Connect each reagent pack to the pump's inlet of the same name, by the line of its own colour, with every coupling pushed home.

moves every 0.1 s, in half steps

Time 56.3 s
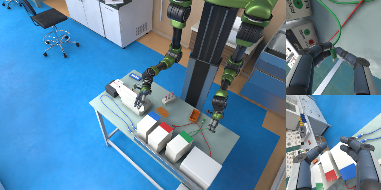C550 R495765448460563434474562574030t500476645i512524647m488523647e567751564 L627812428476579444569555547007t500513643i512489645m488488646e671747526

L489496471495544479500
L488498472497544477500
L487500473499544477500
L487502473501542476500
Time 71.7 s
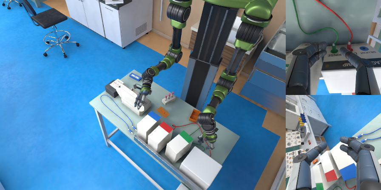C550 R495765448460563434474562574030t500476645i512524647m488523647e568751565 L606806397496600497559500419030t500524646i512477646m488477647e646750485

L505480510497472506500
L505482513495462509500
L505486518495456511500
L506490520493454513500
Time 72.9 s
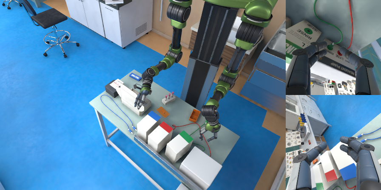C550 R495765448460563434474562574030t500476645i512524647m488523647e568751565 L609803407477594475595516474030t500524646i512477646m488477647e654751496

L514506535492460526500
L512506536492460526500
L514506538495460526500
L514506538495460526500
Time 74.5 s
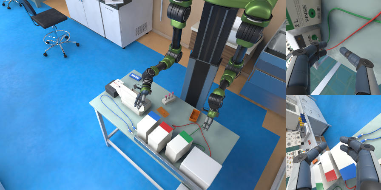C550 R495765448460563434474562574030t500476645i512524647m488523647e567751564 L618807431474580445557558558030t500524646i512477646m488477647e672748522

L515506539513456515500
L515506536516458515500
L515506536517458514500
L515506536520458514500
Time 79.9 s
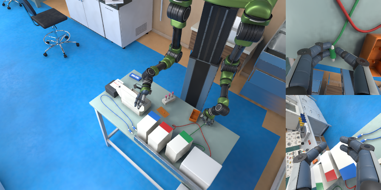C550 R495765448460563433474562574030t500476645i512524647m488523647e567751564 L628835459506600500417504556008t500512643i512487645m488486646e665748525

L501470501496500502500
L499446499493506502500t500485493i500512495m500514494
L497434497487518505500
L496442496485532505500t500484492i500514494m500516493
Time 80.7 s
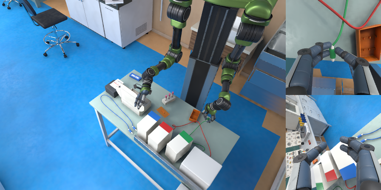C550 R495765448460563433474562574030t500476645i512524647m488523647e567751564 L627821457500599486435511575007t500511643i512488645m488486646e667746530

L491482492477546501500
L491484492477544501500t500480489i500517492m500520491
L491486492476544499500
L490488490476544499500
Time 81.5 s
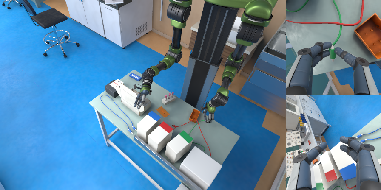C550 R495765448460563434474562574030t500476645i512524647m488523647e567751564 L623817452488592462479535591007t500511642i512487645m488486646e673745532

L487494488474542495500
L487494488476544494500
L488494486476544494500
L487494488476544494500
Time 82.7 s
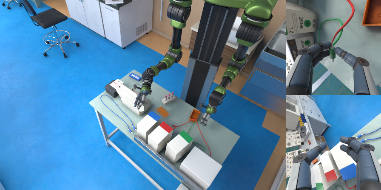C550 R495765448460563434474562574030t500476645i512524647m488523647e567751564 L615814444463578450549562561007t500511642i512487645m488486646e678745530

L484494482487546488500
L482494481488546486500
L484496482490546485500
L482496481491546483500
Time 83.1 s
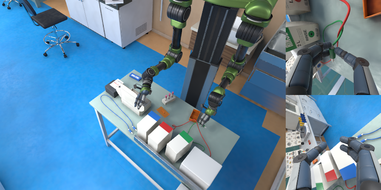C550 R495765448460563434474562574030t500476645i512524647m488523647e567751564 L612813441456578456568561541007t500510642i512487645m488486646e676746527

L482498481491546483500
L482500481494546483500
L484502479495546482500
L484502479497546480500
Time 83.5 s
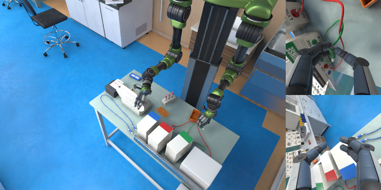C550 R495765448460563434474562574030t500476645i512524647m488523647e567751564 L609813438453581465581555519007t500510642i512487645m488486646e673748522

L484502479498544479500
R510498493 L484506482499544477500
R526496475500496497500 L484506479501544479500
R548496452500490497500 L484508479501544479500
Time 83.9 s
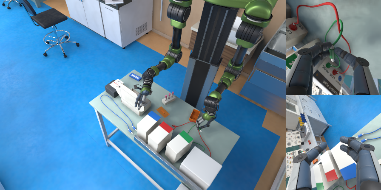C550 R497765446460563433474562574030t500476645i512524647m488523647e567751564 L606814434456587476589545496007t500510642i512487645m488486646e669750516

R570504429498484496500 L484510479502546480500
R585512413497482494500 L484512479504546479500
R595518405497480494500 L484512479504546479500
R596520404497480492500 L482512481505546480500
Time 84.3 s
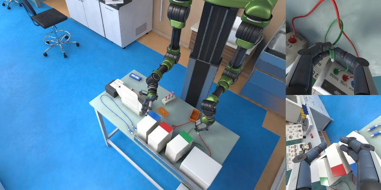C550 R509767433468563430469563571030t500476645i512524647m488523647e563752560 L603816431462592489590534473007t500510642i512488645m488486646e663751509

R598522403495480490500 L482512481505546483500
R596520404495480487500 L481514479505546486500
R598520403498478487500 L480514478505546486500
R598518403502478486500 L480516478504548487500
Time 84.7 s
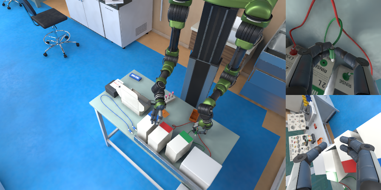C550 R525770416480564426466567566030t500476645i512524647m488523647e560751551 L600819428469595501582527450007t500510642i512487645m488486646e658752502

R598516403509478484500 L480516478504548490500
R596516401515480484500 L478516477504550493500
R596516401521478484500 L477516475503550494500
R591522407524478484500 L477516478501546499500
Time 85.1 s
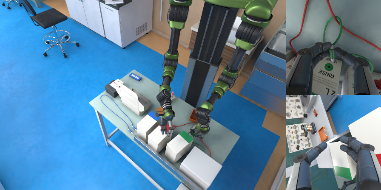C550 R541774400495570429463565567030t500476645i512524647m488523647e557749535 L597822424476597512567525430007t500510642i512487645m488486646e653751496

R576532423524478484500 L480514481500540500500
R556540443519482485500 L480514484499532501500
R533540468512488490500 L480512484499524501500
R518532487507492496500 L483510486499514501500
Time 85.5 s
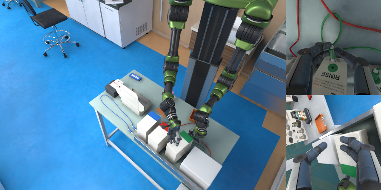C550 R552780388508578438461560570030t500476645i512524647m488523647e556744521 L593824420479596516551525417007t500510642i512487645m488486646e650751492

R507520498503496497500
hold
hold
L500498503
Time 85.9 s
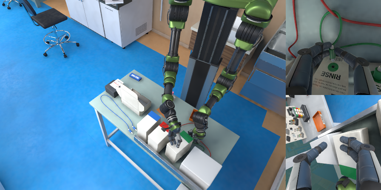C550 R553783388510579439461559570030t500476645i512524647m488523647e556743519 L592825419479596517548525416007t500510642i512487645m488486646e649751491

hold
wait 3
R500496503
L499498504
hold
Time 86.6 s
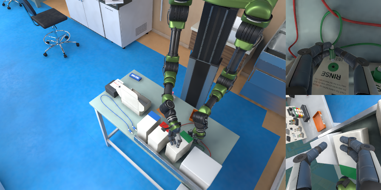C550 R553783388510579439461559570030t500476645i512524647m488523647e556743519 L592825419479596517548525416007t500510642i512487645m488486646e649751491

hold
hold
R500508503 L497498497
R500516503 L493496493503500500500
R500522503 L490494490
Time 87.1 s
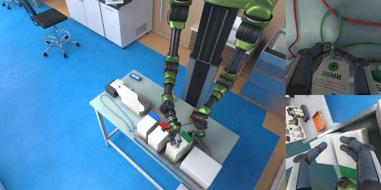C550 R553784388510579439461559570030t500476645i512524647m488523647e556743519 L591825419479596517548525416007t500510642i512487645m488486646e648751490

R500524503 L488494489
R502526504501500501500 L487494490
R503528506 L487496490
R506526505 L486496489
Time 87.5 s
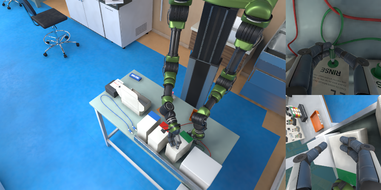C550 R553789388510579439460559570030t500476645i512524647m488522646e556743519 L589824417479596518548526416007t500510642i512487645m488486646e646750488

R504524507 L486498489
R506524505 L486498489
R507526504m500507502 L486500489
Rm500510503 L487500488
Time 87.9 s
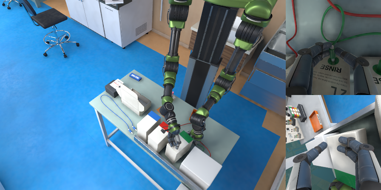C550 R553790389509579439460559570025t500476645i512520645m488515644e556743519 L587824415480596518548526416007t500511642i512487645m488486646e644749485

Rm500512504 L485498486
Ri500505502m500514505 L484496485
Rm500516505 L481496485
R509522503i500506502m500518505 L481496485
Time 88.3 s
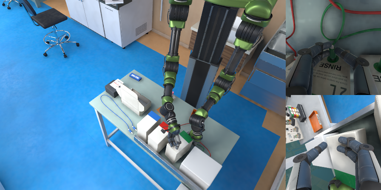C550 R553790389509579440460558571024t500476645i512520645m488515644e556742518 L586824414480596518549526416007t500511642i512487645m488486646e642749483

Ri500507503m500519506 L481494485
Rm500521506 L483494484
Ri500507503m500522506
Ri500507502m500523506 L490498490
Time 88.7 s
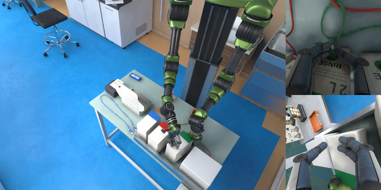C550 R553790389509579439460558570026t500476645i512521646m488516644e556742518 L584824413480596518549526417007t500510642i512487645m488486646e641748482

Ri500507502m500524506
R509526503500498497500i500507502m500526505
Ri500507502m500527505
Ri500507502m500528505
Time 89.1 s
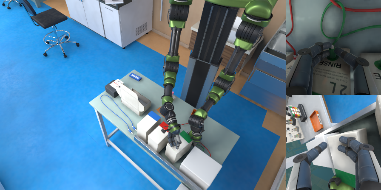C550 R553789388509579439460559570027t500476645i512522647m488517645e555742518 L584824413480596518549526416007t500510642i512487645m488486646e641748482

Rm500529505
Ri500507501m500530505
Rm500531505 L491496492
Ri500507501m500532504 L494496495
R507526504m500533504 L496498496t500483492i500515494m500517493
R506524505m500534504 L497498497t500495498i500505498m500507497
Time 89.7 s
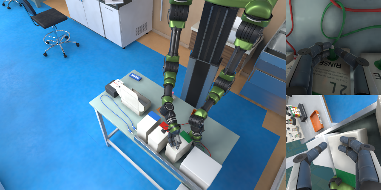C550 R553789388510579439460559570028t500476645i512524647m488519645e555742518 L585824413480596518549526416007t500511642i512487645m488486646e641748482

R506520505m500534504 Lt500508502i500494501m500496500
R506514505m500535504 L499498499t500513503i500490501m500491500
R504504507 L500496497t500515503i500489501m500491500
R504494507i500503501m500534503 L503494500t500509502i500493501
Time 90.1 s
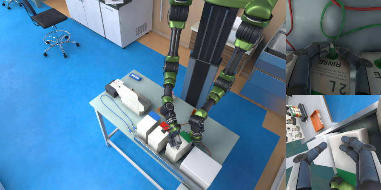C550 R554788388510579439460559570032t500476645i512528648m488523647e555742518 L584824413479596518548526416029t500523645i512478646m488478646e641749483

R503482508i500499500 L509482503t500503501m500498501
R502466510i500495499 L514468505i500500501
R502454510 L526450508t500499500i500501500
R500444508i500496499m500516500 L536438512
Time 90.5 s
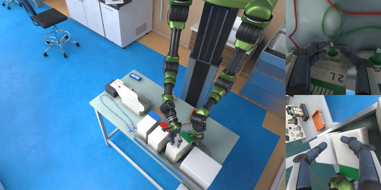C550 R554783388510579440460559570044t500476645i512525647m488550650e556743520 L587818413479596518548526416031t500524646i512477647m488477647e643749484

R500444506m500497499 L544434514
R502452504m500477498 L546436516
R501468501m500474498 L536452515
R501482501m500480498 L521472509
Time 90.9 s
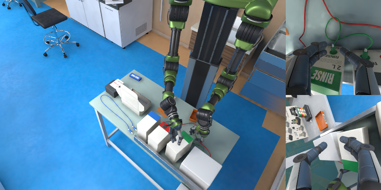C550 R554776389510579439460559570034t500476645i512523647m488530648e556743520 L594809415479596518548526416030t500524646i512477647m488477647e648751489

Rm500489498 L509488505
hold
hold
hold
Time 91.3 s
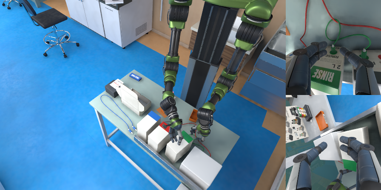C550 R554775388510579439460559570030t500476645i512523647m488523646e556743520 L594808415479596518548526416030t500524646i512477647m488477647e649751490

R490490513499498507500 L503488503500492500500
R481484526498494514500 L507474504499484499500
R460482545494490524500 L511460505497474497500
R444484565492488531500 L516450507496466499500
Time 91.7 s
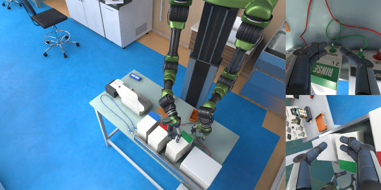C550 R550773393505578438452556567030t500476645i512523647m488523646e556745523 L595804415478597515556525421030t500524646i512477647m488477647e649751490

R427484580493486537500 L520442508493462502500
R419484589494486538500 L526438508492460503500
R413486592495486540500 L528436505492458506500
R412488593497486541500 L530436503490458507500
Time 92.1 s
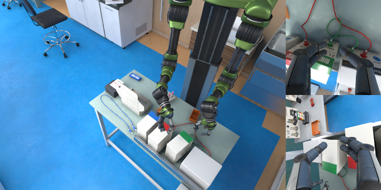C550 R536771407493576435436546561030t500476645i512523647m488523646e555748534 L599793416474596505573523435030t500524646i512477647m488477647e651751493

R412488593500486541500 L530438501489460509500
R413488592500488541500 L530442498489462512500
R413488592501488542500 L527446495488462513500
R413488592501488542500 L524454492489462514500
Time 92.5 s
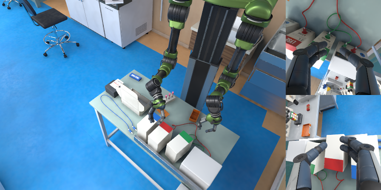C550 R521769422480572434422530555030t500476645i512523647m488523646e556750544 L604784415468594492584525452030t500524646i512477647m488477647e654751496

R413486592503488544500 L518462490490466513500
R413486592504490542500 L514472488492472512500
R415488590505490541500 L510482490492478509500
R418488587505488541500 L507490493495484506500
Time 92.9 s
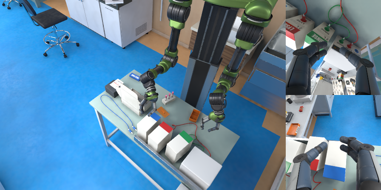C550 R506767437468567433414509550030t500476645i512523647m488523646e557751551 L606780413464591481589528464030t500524646i512477647m488477647e655752498

R430490574507488537500 L504494496
R445490558505490532500
R460494542505494521500
R473496532503498514500
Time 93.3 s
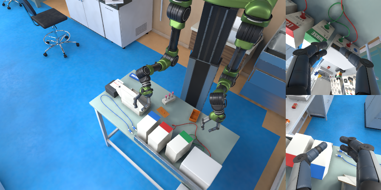C550 R497765446461563433411493545030t500476645i512523647m488523646e559751554 L606779412463591480590529467030t500524646i512477647m488477647e655752498

R484496520
hold
hold
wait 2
B501499497
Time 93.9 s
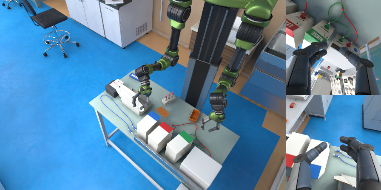C550 R495765448459562433411491545030t500476645i512523647m488523646e559751554 L606779412464591480590529466030t500524646i512477647m488477647e655752498

B503497488
B506493476
B509490463
L494498503 B512486452
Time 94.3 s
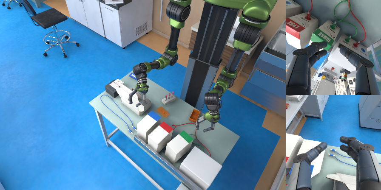C550 R486765456455562436415490551030t500476645i512523647m488523646e556751558 L594779413462591482587529460030t500524646i512477647m488477647e648752495

B515483442
B516481434
B517480428
R502498504 B518478425
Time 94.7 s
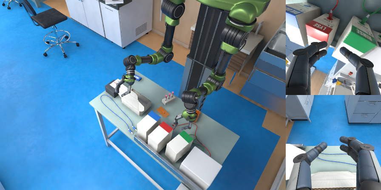C550 R460765482444562446426491567030t500476645i512523647m488523646e549751569 L558779419460591490578529444030t500524646i512477647m488477647e627752489

B519478423
B518478424
B517479428
B516481434
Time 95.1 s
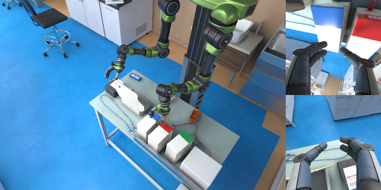C550 R437765518433562460443491581030t500476645i512523647m488523646e544751583 L519779435458591499564528428030t500524646i512477647m488477647e602752488

B514484441
B512486451
B509489462
B506493475
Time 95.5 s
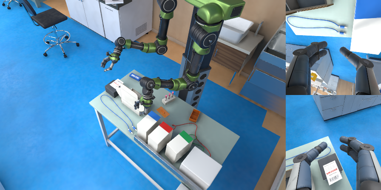C550 R427765546428562470456491589030t500476645i512523647m488523646e542751593 L495779451459591505552528419030t500524646i512477647m488477647e586752490

B503497488
hold
hold
hold
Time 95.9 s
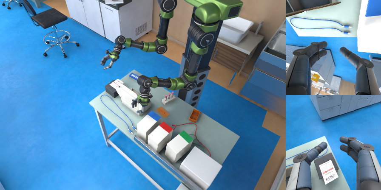C550 R426765549427562472458491590030t500476645i512523647m488523646e542751594 L492779453459591506550528418030t500524646i512477647m488477647e583752491

hold
hold
hold
hold
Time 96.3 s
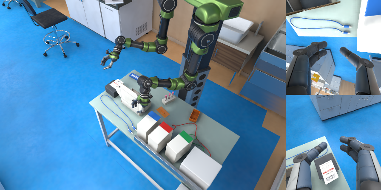C550 R426765549427562472458491590030t500476645i512523647m488523646e542751594 L492779453459591506550529418030t500524646i512477647m488477647e583752491

hold
hold
L496502496503492500500
L487506490506482503500
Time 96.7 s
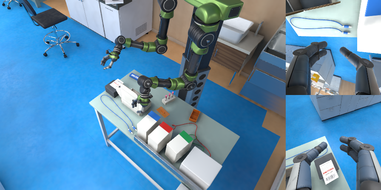C550 R426765549427562472458491590030t500476645i512523647m488523646e542751594 L492779453459591506551529419030t500524646i512477647m488477647e583752491

L474514484509470503500
L465522478513462504500
L455528474514458505500
L453536472513456507500
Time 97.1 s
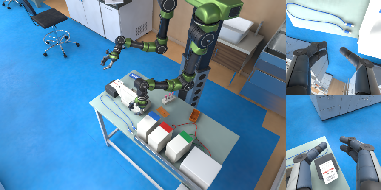C550 R426765549427562472458491590030t500476645i512523647m488523646e542751594 L486782450456590504565535432030t500524646i512477647m488477647e577751488

L450544474513454507500
L450550477510452507500
L451558484509452508500
L456564491507452507500
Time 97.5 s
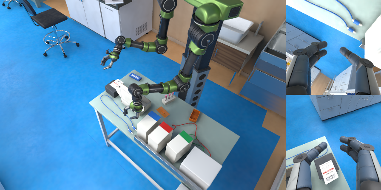C550 R426765549427562472458491590030t500476645i512523647m488523646e542751594 L477791445452588497579541454030t500524646i512477647m488477647e570750485

L462568500506452505500
L468568505506452505500
L478566509506452505500
L489562512507454504500
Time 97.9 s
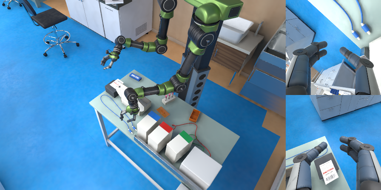C550 R426765549427562472458491590030t500476645i512523647m488523646e542751594 L471802445452587487587545479030t500524646i512477647m488477647e565749484

L502554513509454503500
L513544512511454500500
L526532511516454498500
L537522510518456498500
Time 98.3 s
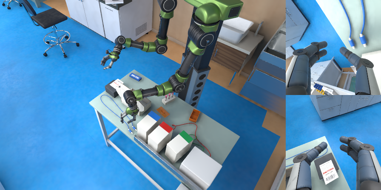C550 R426765549427562472458491590030t500476645i512523647m488523646e542751594 L472810447456587479589546505030t500524646i512477647m488477647e563748484

L545516507523456497500
L550514506523458497500
L550520503523458497500
L545530502523458497500
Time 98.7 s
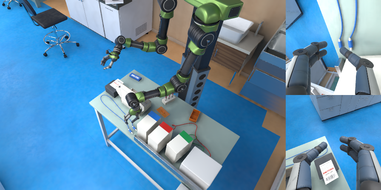C550 R426765549427562472458491590030t500476645i512523647m488523646e542751594 L480813448463591480585542533030t500524646i512477647m488477647e566749484

L537542502518460498500
L527548501514466500500
L517548502508474500500
L510540501506480500500
